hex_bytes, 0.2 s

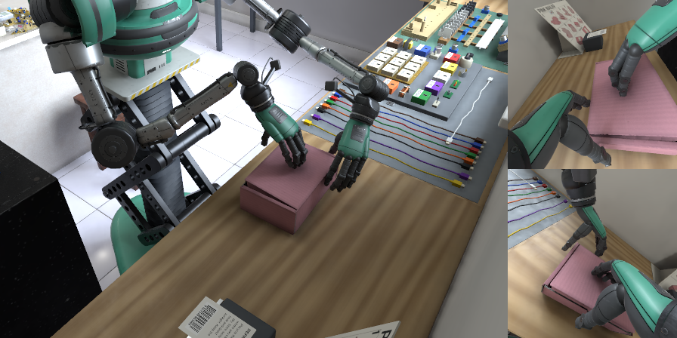R 84 670 822, -1 99 11, 83 7 -55, 89, tips 15 -4 125, 21 98 126, 4 102 125, -13 98 122, -27 96 107. L 209 713 804, -31 95 8, 15 -3 99, 96, tips 15 12 123, 20 -97 127, 4 -106 125, -13 -107 122, -28 -104 102. Base. Camera 1535, 1 67 75, 100 -2 0

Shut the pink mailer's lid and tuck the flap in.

7FF7E983C8328007F30007FF7D480080183B7FA7FE8417F880081B8007FF8197EE8008008008008008000178008008008007D97FC800800800800800800800800800800800800
